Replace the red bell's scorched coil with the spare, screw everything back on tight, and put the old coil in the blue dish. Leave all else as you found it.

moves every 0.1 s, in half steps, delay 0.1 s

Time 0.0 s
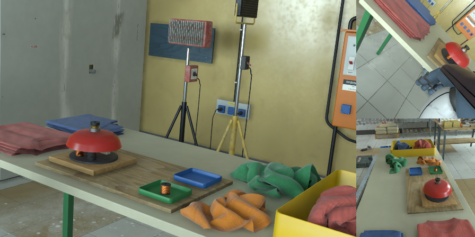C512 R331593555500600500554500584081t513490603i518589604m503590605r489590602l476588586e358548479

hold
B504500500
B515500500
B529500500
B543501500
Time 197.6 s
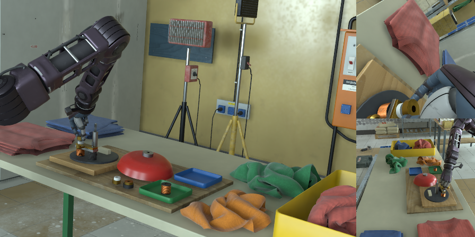C512 R426604635519597517434500575010t512524604i513555606m506537555r492534549l482533544e454517565

R501498498500470500500
R501500498500464500500
R501500498499446497500
R502500496498430499500
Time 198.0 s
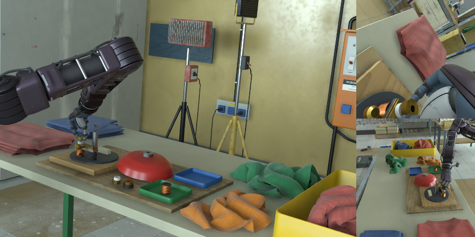C512 R426604635516597521420500559011t513523605i513555605m506538553r492535547l482534543e466532561

R504500497500416500500
R505500498500398500500e485570540
R503498499500394500500
R500498500502430501500
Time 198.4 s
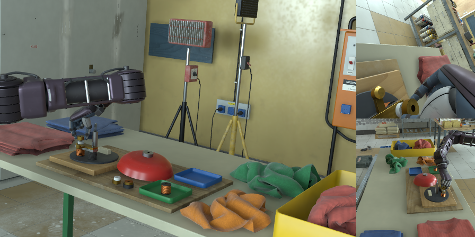C512 R427604635502597525400501505010t513524604i513556606m506538553r492535547l482534543e469550563

hold
R498498499501494498500
hold
hold
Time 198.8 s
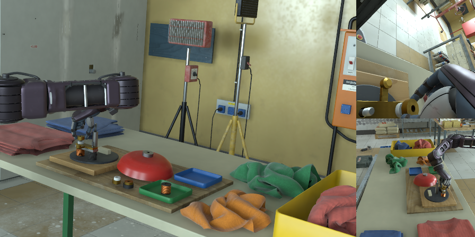C512 R427604635493596525403500474010t513524604i513556606m506538553r492535547l482534543e465554569

R498498499499508497500t500510497i501488497r500501500l500501500
R496498498499520497500t500503499i500497499r500501500l500501500
R496500500499552497500t500499500i500501500r500499500l500499500e522476464
R496498500501586498500t501497500i501504500r500499500l500499500
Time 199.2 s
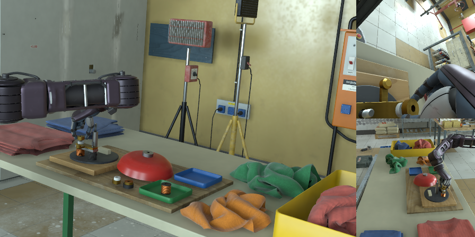C512 R427604635497597525401501484012t513523604i513556606m506538553r492536547l482535543e467552566

R494498499501598498500t501495500i501505500
R493496501502594501500t500495500i500504500m500499504r500500503l501499502e503420474
R493498501504578502500m500498506r500499503l501499504
R493498501504560502500i499500500m499499507r500499506e467406507
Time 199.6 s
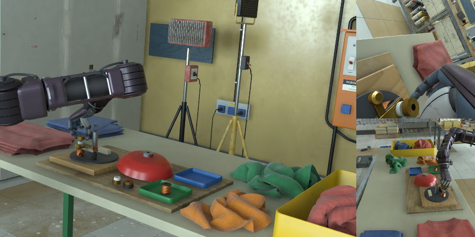C512 R427604635514597522412502548018t513519604i513562606m506537555r492534549l482533544e468536560

R494500499501546503500m499500505
R497498501499542502500m500500504l500500501e447422522
R496498500497540501500m500500502r500500502l500500501e466458516
R494500499498546499500m500500502l500500501e505514503
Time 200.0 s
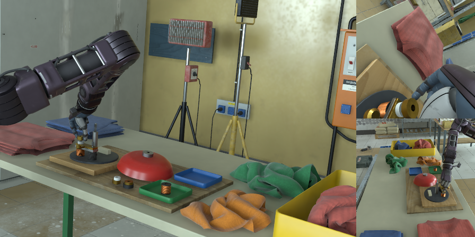C512 R427604635519596518430500572019t513518604i513562606m505536561r492533554l482533547e461524563

R497502501500570500500l500500501
R501498507503594499500l500500501
R498496508503606499500l500500502
R493496508503608499500e451506562
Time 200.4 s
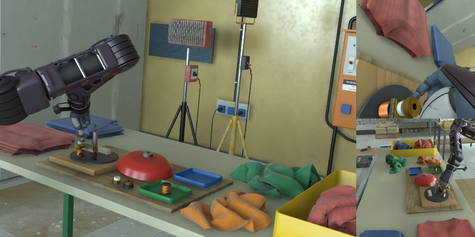C512 R427604635525597506471501596019t513518604i513562606m505536562r492533555l482533548e461529565

R495498504503610499500e429490569
R498500504501610498500e414478567
R499500502498612499500e391464564
R501498503500612500500e394474557
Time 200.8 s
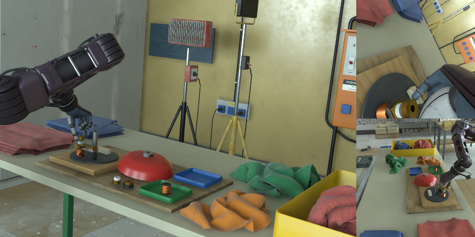C512 R427604635523597488546500589019t513518604i513562606m505536562r492533555l482533550e449528578

R501496503501612498500e401490549
R502500501499604497500e403496541
R499498502500566500500
Re472498510
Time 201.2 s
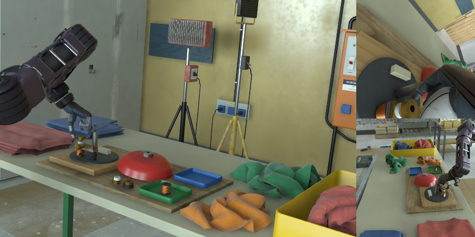C512 R427604635509596475595500531019t513518604i513562606m505536562r492533555l482533550e428525588

R499500497500504500500
hold
R498500499
hold
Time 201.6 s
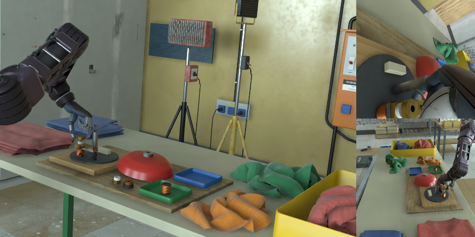C512 R427604635506597474598499520019t513518604i513562606m505536562r492533555l482533550e425524589

hold
R498498499500496500500t500505500i500494500
R498498499500494500500
R498498499500494500500i500493499e511500497
R496500498500492500500t499504500i500493499e514502496
